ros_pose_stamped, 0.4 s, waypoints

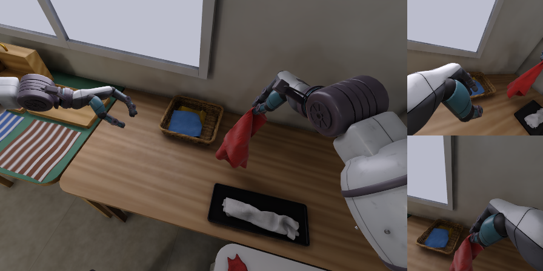R 750 -202 380, 5 42 -91, 98 15 13, 0, tips 20 47 154, 30 63 155, 6 60 155. L 616 204 221, 3 -78 -63, -100 -4 0, 42, tips 21 -27 153, 30 -90 154, 5 -89 155. Base. Camera 319 -219 777, 54 22 -81, 46 -88 7
right_pose: {position: {x: 0.7501, y: -0.2017, z: 0.3798}, orientation: {x: -0.628, y: -0.748, z: -0.181, w: 0.116}}
right_gripper: {position: 0.0000}
right_thumb: {thumb_x: 0.0203, thumb_y: 0.0471, thumb_z: 0.1543}
right_index: {index_x: 0.0298, index_y: 0.0632, index_z: 0.1551}
right_middle: {middle_x: 0.0059, middle_y: 0.0598, middle_z: 0.1546}
left_pose: {position: {x: 0.6162, y: 0.2040, z: 0.2213}, orientation: {x: 0.650, y: -0.626, z: 0.312, w: 0.297}}
left_gripper: {position: 0.0418}
left_thumb: {thumb_x: 0.0213, thumb_y: -0.0272, thumb_z: 0.1528}
left_index: {index_x: 0.0296, index_y: -0.0896, index_z: 0.1543}
left_middle: {middle_x: 0.0054, middle_y: -0.0891, middle_z: 0.1546}
base: {forward: 0.0000, left: 0.0000, turn_left: 0.000}

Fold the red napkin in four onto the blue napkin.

right_pose: {position: {x: 0.7315, y: -0.1547, z: 0.4076}, orientation: {x: -0.623, y: -0.757, z: -0.168, w: 0.101}}
right_gripper: {position: 0.0002}
right_thumb: {thumb_x: 0.0215, thumb_y: 0.0588, thumb_z: 0.1513}
right_index: {index_x: 0.0291, index_y: 0.0558, index_z: 0.1533}
right_middle: {middle_x: 0.0057, middle_y: 0.0580, middle_z: 0.1537}
left_pose: {position: {x: 0.6162, y: 0.2040, z: 0.2214}, orientation: {x: 0.650, y: -0.626, z: 0.312, w: 0.297}}
left_gripper: {position: 0.0420}
left_thumb: {thumb_x: 0.0214, thumb_y: -0.0269, thumb_z: 0.1529}
left_middle: {middle_x: 0.0055, middle_y: -0.0892, middle_z: 0.1545}
base: {forward: 0.0001, left: 0.0000, turn_left: 0.000}
